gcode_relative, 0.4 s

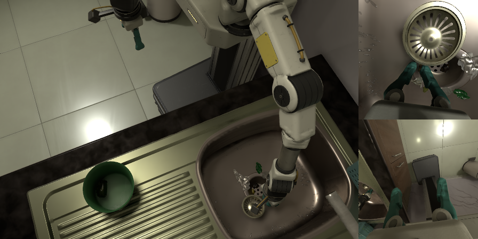R 335 61 1065, 0 0 -100, 0 -100 0, 72. L 145 618 677, 1 15 -99, -5 -99 -15, 8. Camera 494 602 1780, -19 -33 -92, -87 49 1

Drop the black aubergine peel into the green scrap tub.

T2 G91 G1 X4.1 Y0.4 Z-0.5 A0.0 B0.0 C0.0 S9.0
